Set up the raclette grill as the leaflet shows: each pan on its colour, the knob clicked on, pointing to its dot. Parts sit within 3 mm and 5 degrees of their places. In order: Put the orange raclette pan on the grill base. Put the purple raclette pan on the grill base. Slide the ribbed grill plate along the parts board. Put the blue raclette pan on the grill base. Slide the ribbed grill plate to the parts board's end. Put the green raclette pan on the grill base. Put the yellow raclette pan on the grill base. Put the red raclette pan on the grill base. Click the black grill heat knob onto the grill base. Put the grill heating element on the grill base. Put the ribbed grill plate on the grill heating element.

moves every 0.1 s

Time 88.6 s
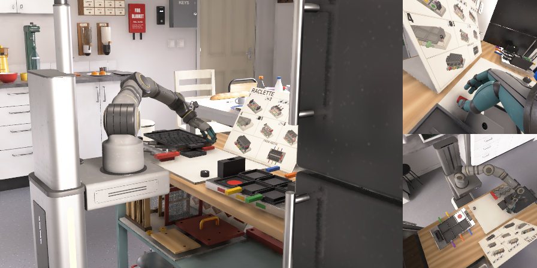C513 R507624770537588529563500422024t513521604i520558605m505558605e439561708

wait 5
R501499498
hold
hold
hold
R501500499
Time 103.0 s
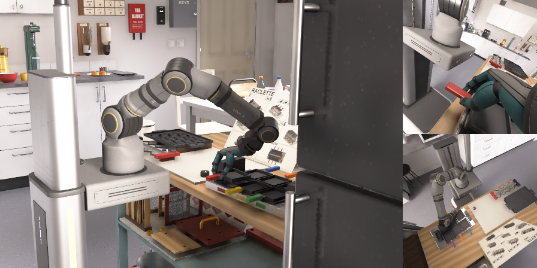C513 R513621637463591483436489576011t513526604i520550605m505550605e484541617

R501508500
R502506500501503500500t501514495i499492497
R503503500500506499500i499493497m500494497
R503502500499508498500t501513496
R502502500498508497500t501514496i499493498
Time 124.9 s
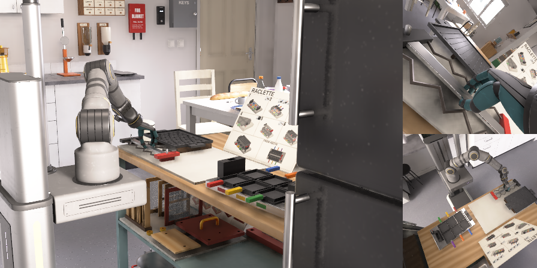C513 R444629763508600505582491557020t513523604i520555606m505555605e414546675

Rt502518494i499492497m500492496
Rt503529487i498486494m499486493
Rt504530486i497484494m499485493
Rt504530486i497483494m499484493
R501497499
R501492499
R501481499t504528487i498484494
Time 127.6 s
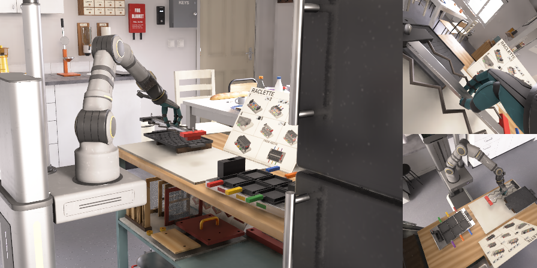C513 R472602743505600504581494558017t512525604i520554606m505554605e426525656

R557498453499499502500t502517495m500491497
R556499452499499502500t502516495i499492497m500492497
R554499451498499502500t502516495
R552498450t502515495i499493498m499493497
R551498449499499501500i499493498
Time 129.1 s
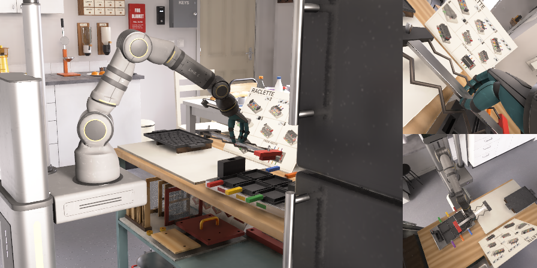C513 R531602676497600499578503562017t513524604i520554605m505554605e450520627

R531499437499499502500
R530499436499499502500
R529499436499498502500
R526499438
R524500441499499501500
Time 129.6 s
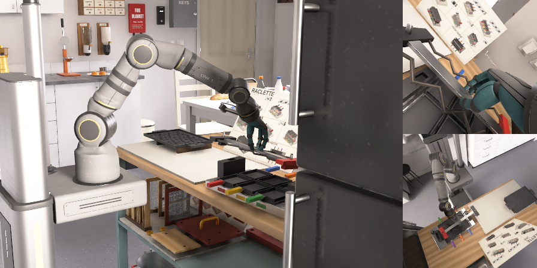C513 R544602649494600497577506564017t513524604i520554605m505554605e457523617

R519504451t502519494i499491497
R515508463499500501500
R509509477
R505508487
R502505494t502518494
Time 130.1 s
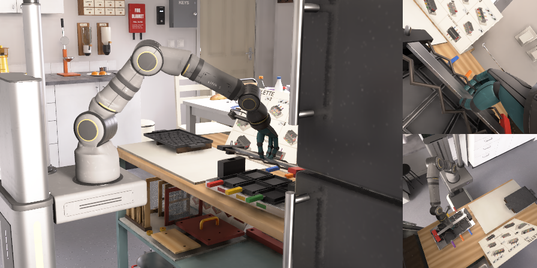C513 R550605637493600496576507564017t513524604i520554605m505554605e462527612

hold
Rt502517495i499492498m500492497
hold
hold
Rt501516495
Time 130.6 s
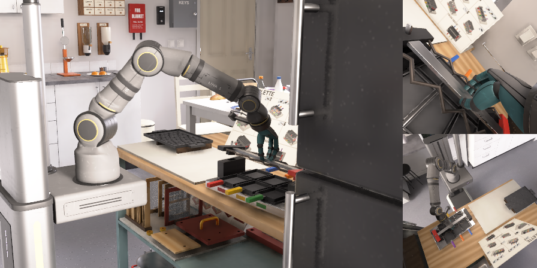C513 R550606636493600496577507564017t513524605i520554606m506554606e463528611

Rt501515496i499493498m499492497
R499498501500499500500t501514496m499493497
Rt501513496
Rt501512496i499494498m500494497
hold
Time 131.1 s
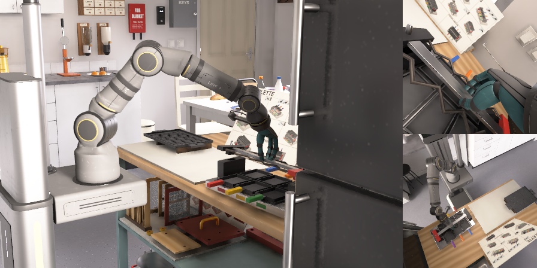C513 R549606637493600496576507565018t513524605i520554605m505554605e462528611

Rt501513496
Rt501516495i499492498m499492497
Rt502520493i499491497m499491496
R500500500499500500500t502521493i499490497m499490496
R500502501498500499500
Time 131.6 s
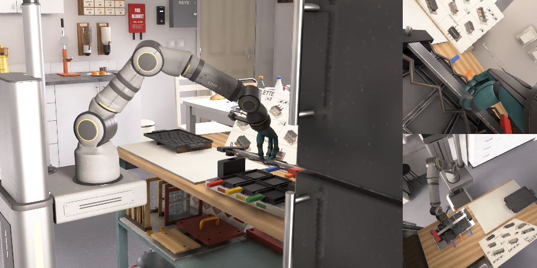C513 R549606637494600496576508565017t513524604i520554605m505554605e462528612

R500504501497501499500t502520493
R500504501
R501504501498500499500t502518494i499491497m500491496
R500505500499500499500
R500504500t501517495m500492497
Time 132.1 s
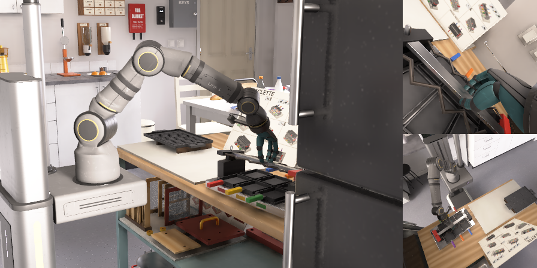C513 R550609637495600493576508564017t513524604i520554605m505554605e463528612

R501503500i498492498
R502501500
R503501500t501516495i499493498
R503499500
R503499501t501514495m500493497
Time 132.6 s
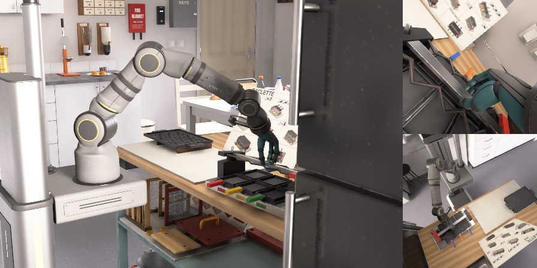C513 R551609637495600493577508564017t513524605i520554606m505554605e464528612

R503499502t501514496i499493498
R503500502501500499500t501513496
R501500502502500497500t501515496
R499501501504500495500t501515495
R498501500505500494500
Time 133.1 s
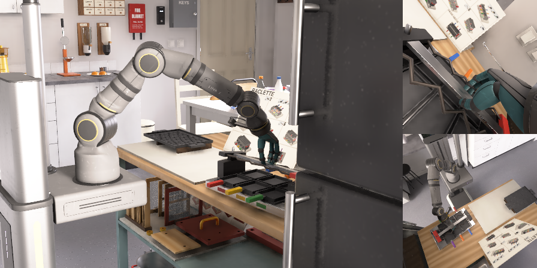C513 R551610637499600496577504564017t513524605i520554606m506554605e464529611

R497502499505500493500
R498501499504500494500t501516495m499493497
R498500499t501518495i499492498m499492497
Rt502518494i499492497
R500499500
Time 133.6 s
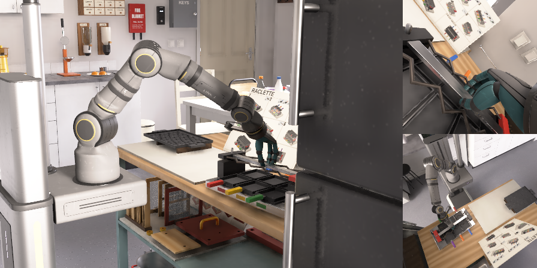C513 R550611637505600500577496564017t513524604i521554605m505554605e462528607

Rt501517494
Rt501516495
Rt501517494
R500500500501500499500t502518494
R499502499502500498500
R499504499502500498500
R500505499502500498500
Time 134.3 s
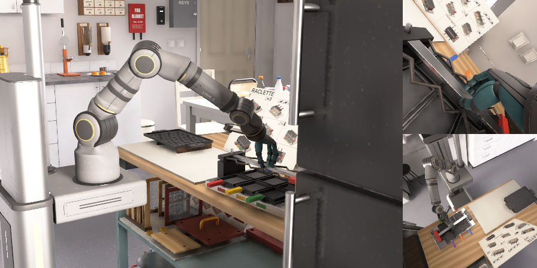C513 R550612637506600502577494564017t513524604i521554605m505554605e462528606

R500504499
R500504499t501514496i499493498m500493497
Rt500505499i500498499m500498499
Rt500499500i500501500m500501500
Rt500499500i500501500m500501500
Rt500498500i500502500m500502500
Rt500498500i500502500m500502500
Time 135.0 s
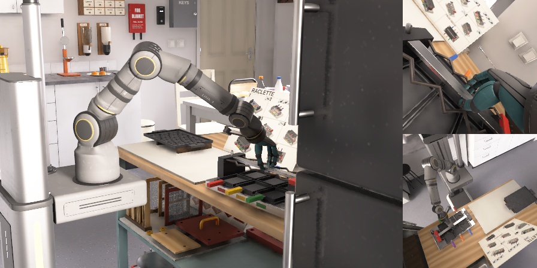C513 R550613637507600503577492564021t513522605i521556605m505556605e462529604

Rt500495500i500505500m500506500
Rt500496500m500506500
Rt500498500i499503500m500506500
Rt500498500m500507501
Rm500507501
Rt499497500m500508501
Rm500508502
Rt499496500m500508502
Rm500509502
Rm500509503
Rt499495501m500510503
R501496501t498495501
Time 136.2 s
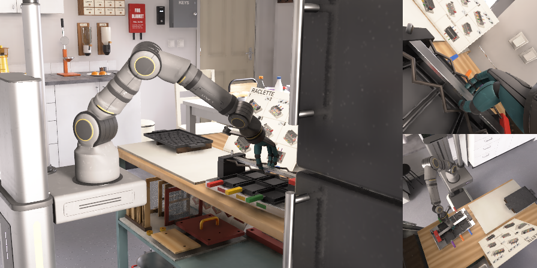C513 R550613637507600503577492564026t513520604i520560605m505558604e462529604

R501490501t498494501m501511503
R502480501
R501470500t499497500m501508501
R501468500t500502500m500497499
R500473500t501503500m500493499
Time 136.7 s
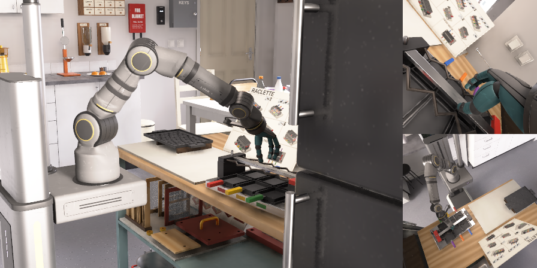C513 R550605637507600503577492564036t512515605i520560605m506568607e459526607

R500484500m499493499
R500492500
Rm500498499
hold
hold
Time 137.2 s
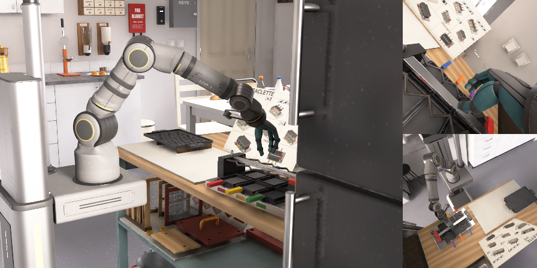C513 R550600637507600503577492564030t513518605i520560605m506560605e457525608

B500501500
B503507500
B508519500
B514532501
B518543501
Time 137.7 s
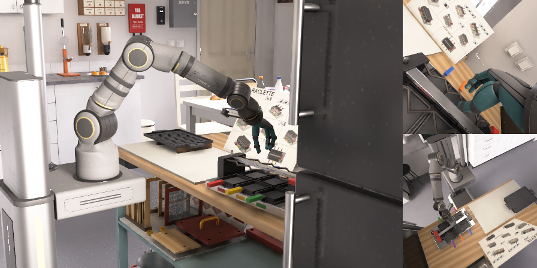C513 R548600647507600503576492564030t513518605i520560605m506560605e456525616

B522551501
B523555501
B523554501
B521550501
B518542501
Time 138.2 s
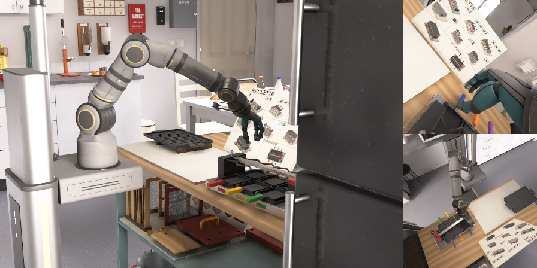C513 R542600678507600503576492564030t513518605i520560605m506560605e450525646

B513531501
B508518500
R501500497
hold
hold
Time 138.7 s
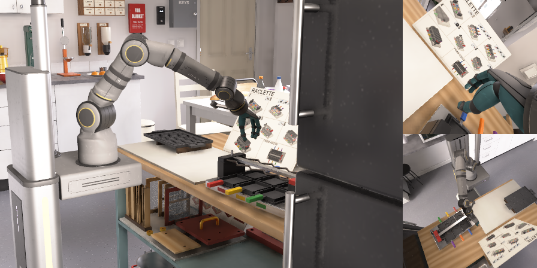C513 R541601684507600503576492564030t513518605i520560605m506560605e448525655

hold
hold
hold
hold
R500500502
R500500511503501501500
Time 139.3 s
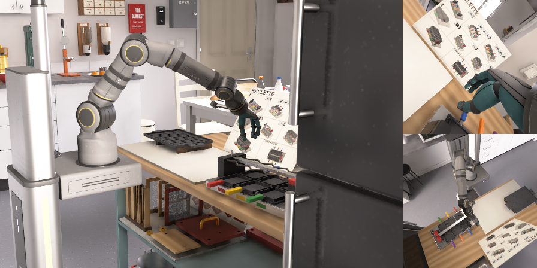C513 R540600685507600503576492564030t513518605i520560605m506560605e448525655

R499499528508504503500
R496498552515507506500
R491497577522510510500
R483496600528513515500
R472494619534516521500
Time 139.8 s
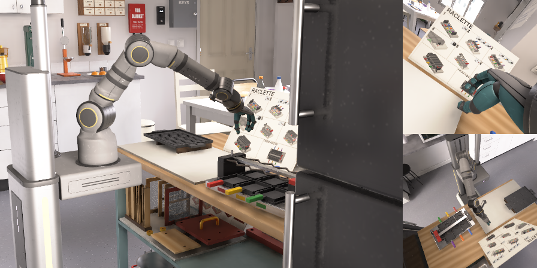C513 R536599714495595530585488551030t513518605i520560605m506560605e450525659

R457492634537519529500
R440492643539521538500
R421492646539523547500
R402494641536525556500
R383499630530527564500
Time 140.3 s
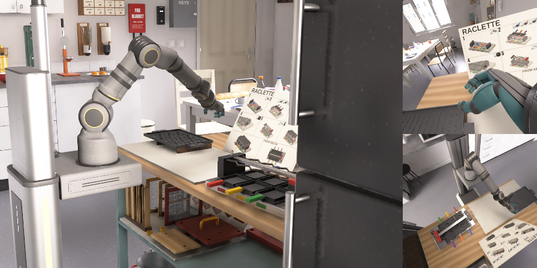C513 R503595775465551579593529522030t513518605i520561605m506560605e452527674

R371504613523529569500
R373511588515534569500
R394517558506541564500e485504538
R425521529499549556500e484503531
R453524504494556547500e484501525
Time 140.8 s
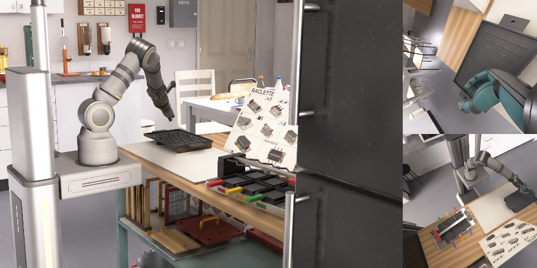C513 R458599804492513599534593491030t513518605i520561605m506560605e447529692

R470524485491559538500e486501519
R477522472490558531500e488500515
R478518465490555524500e489501513
R477514462490549518500e491501511
R478510463491543513500e492501509
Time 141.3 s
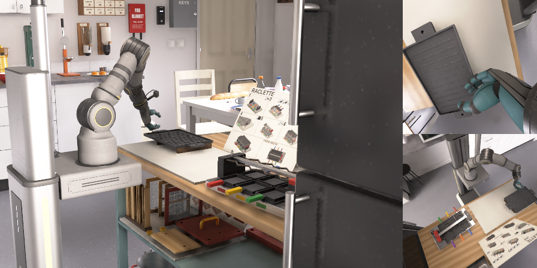C513 R450609791556536574478593472030t513518605i520561605m506560605e441529698

R480506467492535509500e493501508
R485504473494527506500e495501506
R490502481496518504500
R495501489498510502500
hold
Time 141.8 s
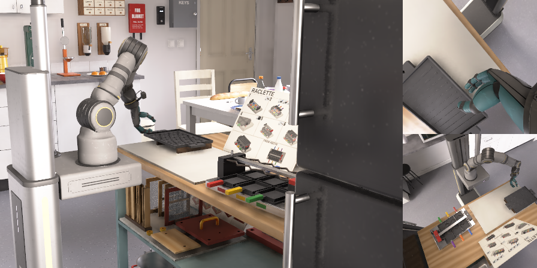C513 R445611781574545551463589475030t513518605i520561605m506560605e439529700

hold
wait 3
R502499499
R503499499
hold
hold
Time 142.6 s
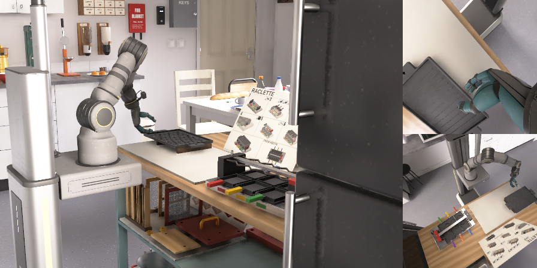C513 R445611781574545550462589475030t513518605i520561605m506560605e439529700

hold
R501504500t500504500i500497500m500497500
R502511500t500505500i500495500m500495500
R502521501
R502529501t501509498i500496499m500496499
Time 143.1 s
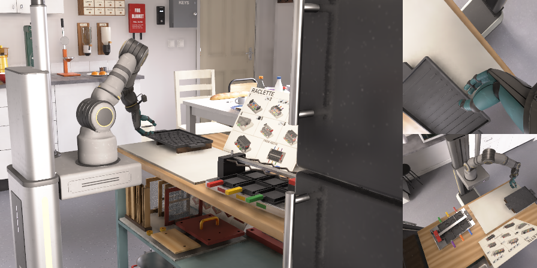C513 R446615781574545550462589475021t513522605i520556605m506556605e440531702

R502532500499500500500t500501500i500499500m500499500
R502531500
R504526501
R507519503
R512511506
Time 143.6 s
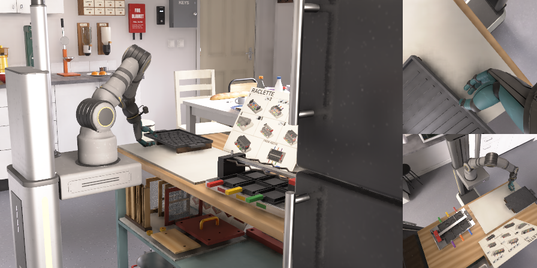C513 R447627782574546549463589474020t513523605i520556605m506555605e441536708

R518505510
R522502513
R524501514
R523501513
R520500511
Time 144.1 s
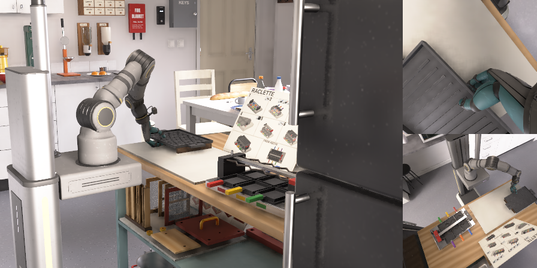C513 R456628788574546549462589474020t513523605i520556605m506555605e444541710

R514500508
R509499505t500503500i500497500m500497500
R506500503t500506500i500495500m500495500
Ri500495500
R503499501t500506500i500501500m500495500
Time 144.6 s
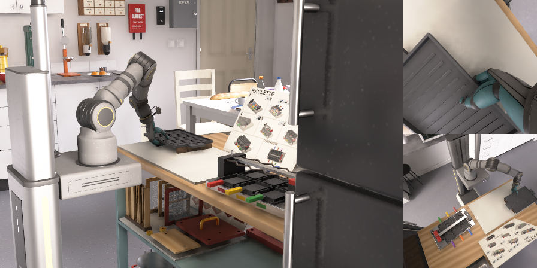C513 R459628790574546549462589474011t513528605i520553606m506551605e445543711

Rt500503499i500498499m500499499
Rt501512495i499493497m499495497
Rt502522489i498486495m499489494
Rt504527484i497484494m499485492
Rt503523487i497485494m499485492
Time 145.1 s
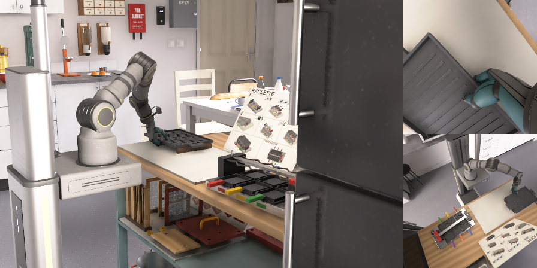C513 R459628790574545550463589474000t514537602i519550604m507549604e445543711

R500499499
Rt502523487
R499499499
hold
Rt502522487i500487495m498487493
hold
Rt502521488i499488495
